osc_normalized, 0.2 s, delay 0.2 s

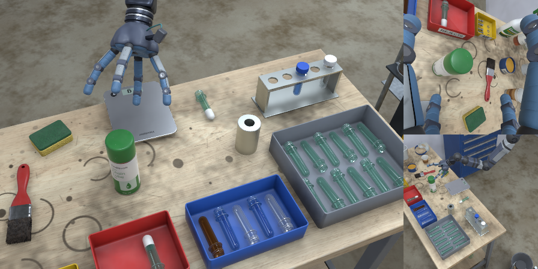R 331 537 1165, 41 67 -61, 85 -52 0, 150, tips 0 -86 147, 86 0 147, 0 86 147, -86 0 147. Base. Camera 453 1230 1824, -26 -61 -75, -93 37 2

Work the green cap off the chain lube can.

[-0.002, 0.001, -0.104, 0.000, 0.000, 0.000, -1.00, 0.000, 0.000, 0.000, 0.000, 0.000, 0.000, 0.000, 0.000, 0.000, 0.000, 0.000, 0.000, 0.000, 0.000, 0.000]
